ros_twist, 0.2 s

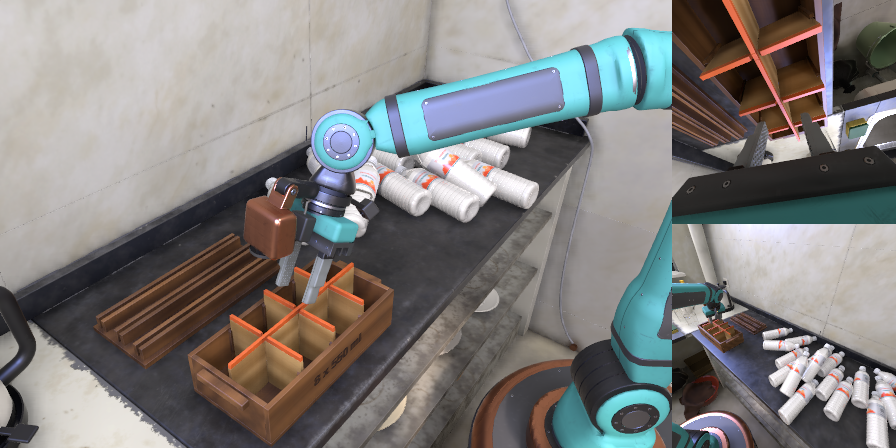R 569 294 147, 14 42 -90, -94 34 1, 47. Camera 265 850 676, 33 -76 -55, -91 -41 1

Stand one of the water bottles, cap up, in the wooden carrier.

twist: {linear: {x: -0.070, y: -0.247, z: 0.070}, angular: {x: -0.03, y: -0.02, z: -0.77}}
gripper: {position: 0.047}
